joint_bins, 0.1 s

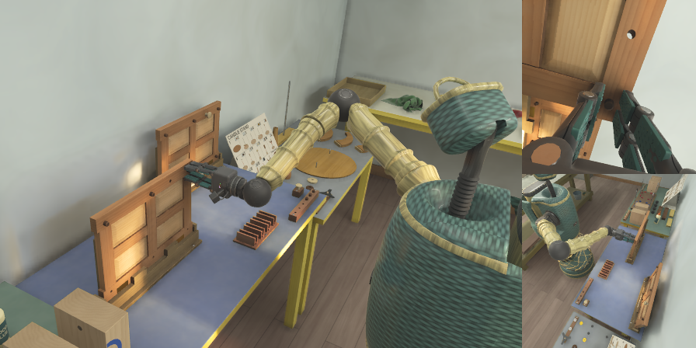R joints 114 34 61 123 6 83 23, 820 -55 299, 100 -1 0, 0 0 100, 24. Torso joints 528. Base. Camera 88 1049 995, 36 -81 -46, -89 -45 8

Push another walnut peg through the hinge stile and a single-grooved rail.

128 128 128 130 128 129 128 55 128 128 128 128
